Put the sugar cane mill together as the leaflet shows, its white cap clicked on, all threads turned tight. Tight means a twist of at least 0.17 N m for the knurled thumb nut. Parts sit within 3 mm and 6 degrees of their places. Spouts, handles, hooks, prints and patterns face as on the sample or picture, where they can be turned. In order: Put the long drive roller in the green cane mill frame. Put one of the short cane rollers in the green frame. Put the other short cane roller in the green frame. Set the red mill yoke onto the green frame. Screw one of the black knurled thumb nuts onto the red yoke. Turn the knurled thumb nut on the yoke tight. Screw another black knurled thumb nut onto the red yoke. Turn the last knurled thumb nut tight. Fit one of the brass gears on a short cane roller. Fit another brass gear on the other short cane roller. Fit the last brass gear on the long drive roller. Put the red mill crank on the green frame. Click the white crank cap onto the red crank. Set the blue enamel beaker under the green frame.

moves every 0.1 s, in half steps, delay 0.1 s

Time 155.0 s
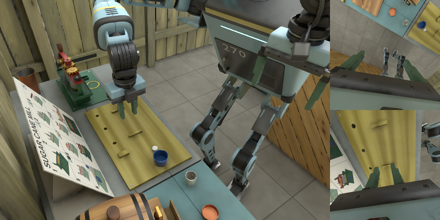C543 R475645397500600500585500553032e454567470 L564586355500600500428500569110e630553323

R576532427
R571530431
R562530440
R540530460
R518530482
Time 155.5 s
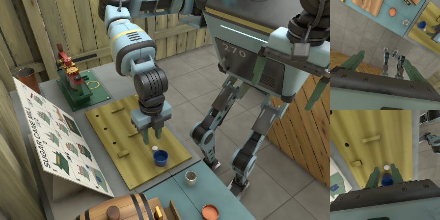C543 R494654378500600500585500553032e463571446 L564586354500600500428500569110e630553323

R504518496
hold
R500500500
hold
R500502500
R500510498
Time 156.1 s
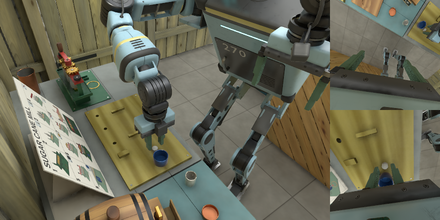C543 R495657377500600500585500553032e464574443 L564586355500600500428500569110e630553323

R500520498
R500522498
R498518498
R498510500
hold
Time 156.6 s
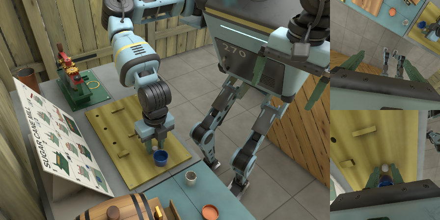C543 R495662377500600500585500553032e465577442 L564586355500600500428500569110e630553323

hold
R500500500500500502468
hold
hold
hold
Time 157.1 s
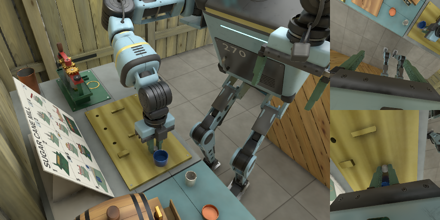C543 R495662377500600499585501553017e465577442 L564586355500600500428500569110e630553323

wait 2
R500484500
R498466502
R486448515
R471440531
R449450549e470464563
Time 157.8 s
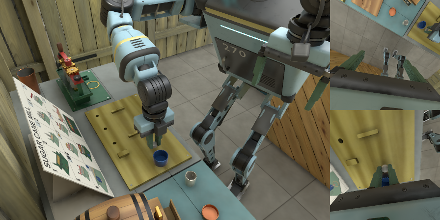C543 R494655378499600499585501553017e464573445 L564586354500600500428500569110e630553323

R431466566502500498500e464470579
R425472571
R426474573
R427470571
R425472571
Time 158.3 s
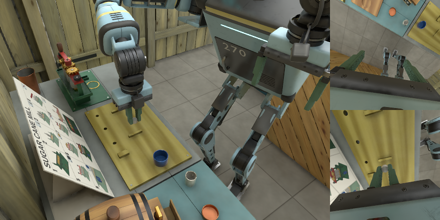C543 R476645395500600500585500553017e455566466 L564586355500600500428500569110e630553323

R427472569e490488583
R425472571e494490586
R425472571e498494584
R425472571
R427474571
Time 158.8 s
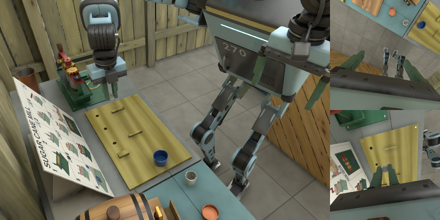C543 R455637414500600500585500553017e452564490 L564586355500600500428500569110e630553323

R425472571
R425470571500500502500
R427470571e512500559
R427470571
R425470569
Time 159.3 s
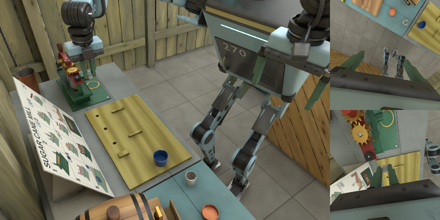C543 R435629434500600499585500553017e454566509 L564586355500600500428500569110e630553323

R425470569
R427470567
R438478560
R451488547
R469506527
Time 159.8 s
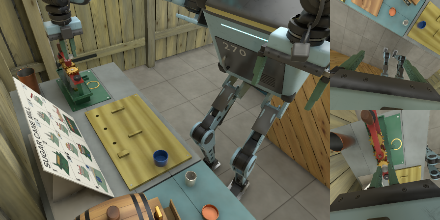C543 R415621452500600499585500553017e457568518 L564586355500600500428500569110e630553323

R487522511e500500500
R496520504
hold
hold
hold
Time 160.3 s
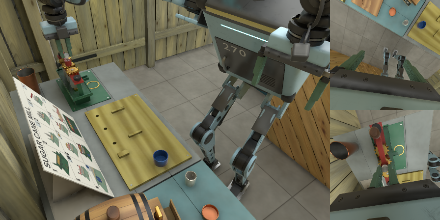C543 R411624456500600500585500553017e457568519 L564586355500600500428500569110e630553323

R500504498
R500510498
R500512500
R500512500
R500512500
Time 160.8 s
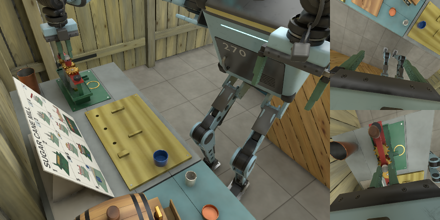C543 R411626456500600500585500553017e457569519 L564586355500600500428500569110e630553323

R500514500
R500516500
R500520500
R500526500500500498500
R500534500
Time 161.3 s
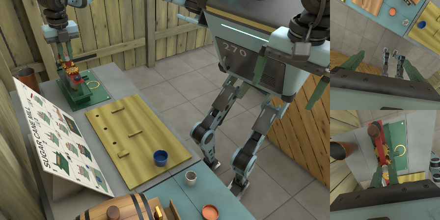C543 R411627456499600499585501553017e457569519 L564586355500600500428500569110e630553323

R500538500
R500540500
R500542502
hold
hold
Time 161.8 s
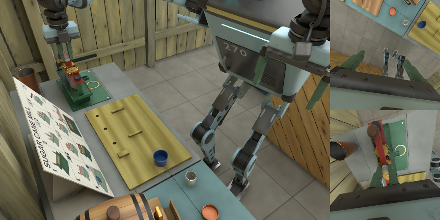C543 R411628456499600499585502553018e457569519 L565586355500600500428500569110e630553323

hold
R500530500
R500520500
R500512500
R502504500
R502500500
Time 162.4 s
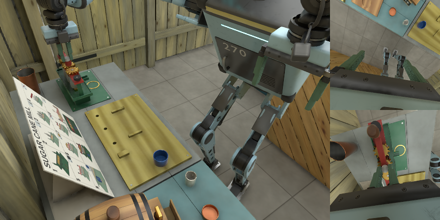C543 R411628456500600500585501553017e457570519 L564586355500600500428500569110e630553323

R500496500
hold
hold
R502500498
R502500500498500500500
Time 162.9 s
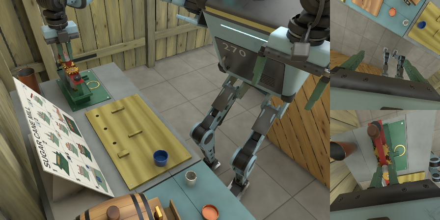C543 R411628456500600500585500553017e457570519 L564586355500600500428500569110e630553323

hold
R500502500
hold
hold
R500500500500500500514
hold
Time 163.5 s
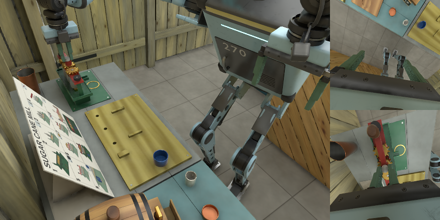C543 R411628456500600499585501553017e457570519 L564586355500600500428500569110e630553323

hold
hold
hold
hold
R504492496500500500530
R513486489502498500500
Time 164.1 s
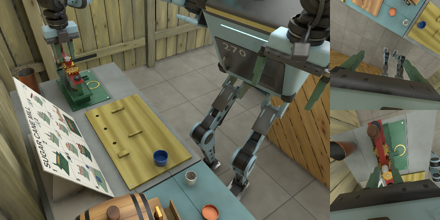C543 R411628456500600499585501553032e457570519 L564586355500600500428500569110e630553323

R531490467502494500500
R551502447504492502500e494484477
R567510432504488502500
R574512427504488502500
R574514425504488502500
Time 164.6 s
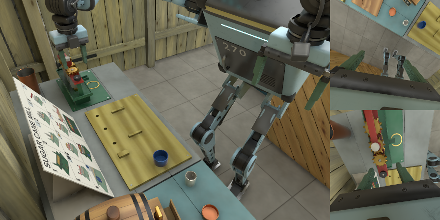C543 R424627443498600501580501559061e456567515 L564586355500600500428500569110e630553323

R574516423504488504500
R574518423504486504500e490484437
R574520425504486502500e493482431
R574520425504488502500
R574524427504488502500
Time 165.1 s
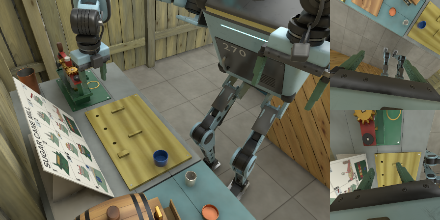C543 R444632422494600505573501569061e453563498 L564586355500600500428500569110e630553323

R574524425502488504500
R574524425502488504500e507496408
R574522425504488504500e514496403
R572522425504488504500e520500401
R572524425504488502500e526504404
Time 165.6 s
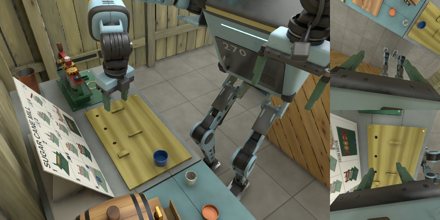C543 R464638402489599508564501577061e454562474 L564586355500600500428500569110e630552323

R572522425502486502500
R574522425502486504500
R574522425504488504500
R574522425504488504500
R572524425502488504500
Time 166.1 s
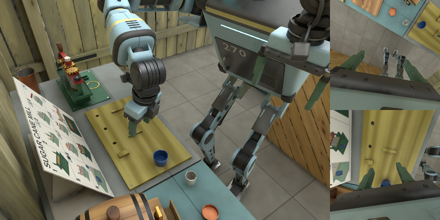C543 R485645381485598510555500584061e463565447 L564586355500600500428500569110e630553323

R567524430502488502500
R558522437502490502500e559516433
R538526460502494502500
R518526482500496502500
R502518496
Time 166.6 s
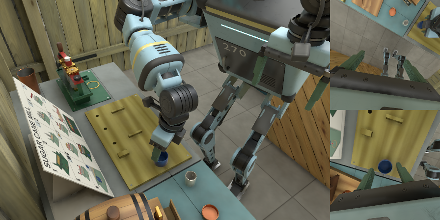C543 R500651366482598510547499588061e478571427 L564586354500600500428500569110e630553323

R498506500
hold
hold
R500514498
R500528498
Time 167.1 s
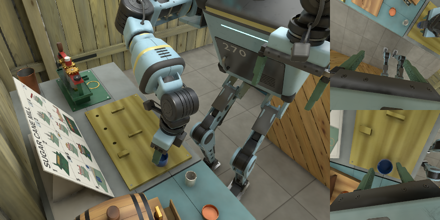C543 R500653366481598510547500588061e479572427 L564586355500600500428500569110e630553323

R500532500
R500526500
R500514500
hold
hold
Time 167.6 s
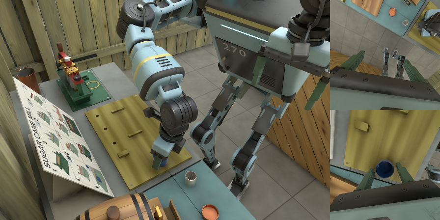C543 R500659366481598510547500588061e480576426 L564586355500600500428500569110e630553323

R500500500500500500494
hold
R500500500500500500494
hold
R500500500500500500494
hold
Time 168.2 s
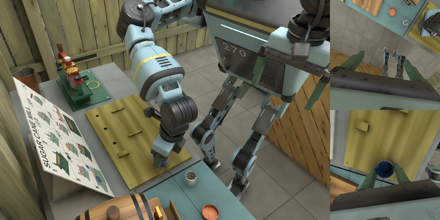C543 R500659366481598510547500588049e480576426 L564586355500600500428500569110e630553323

R500500500500500500494
hold
R500500500500500500494
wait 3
R500482500
R498464504
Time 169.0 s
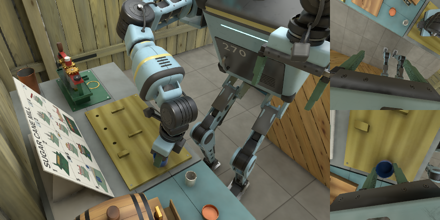C543 R500659366481598510547500588044e480576426 L564586355500600500428500569110e630553323

R488450519500496500500
R476448540500490500500
R457462564500482500500
R444482583502476500500
R439492592502474500500e439476590
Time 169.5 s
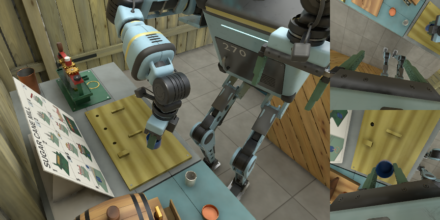C543 R493648376480598507537501593044e472568435 L564586354500600500428500569110e630553323

R439492592500472500500e444478597
R441492591500472500500e450482604
R441492591502474500500e458490604
R439490590502474500500e465490609
R439492590502474500500e473492614
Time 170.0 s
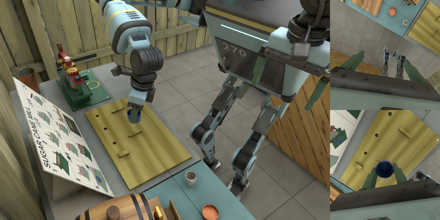C543 R476646401479598502512500599044e457563462 L564586355500600500428500569110e630553323

R439492590500474500500e480500621
R441492591500474500500e488508625
R441492591500474500500e500510627
R441494593502474500500e507528631
R441490591502474500500e517538632
